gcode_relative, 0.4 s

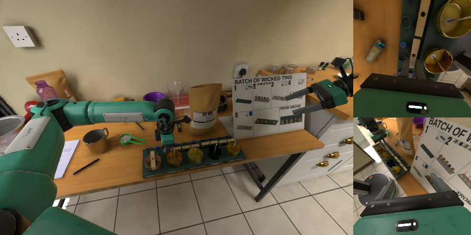R 697 -264 233, 3 77 -64, 100 -4 0, 100. L 493 185 33, 0 0 -100, -87 -49 0, 15. Base. Head 18 38. Camera 137 26 517, 75 24 -62, 31 -95 0

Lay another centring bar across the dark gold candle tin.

T2 G91 G1 X-0.4 Y0.0 Z11.5 A0.0 B0.0 C0.0 S0.0
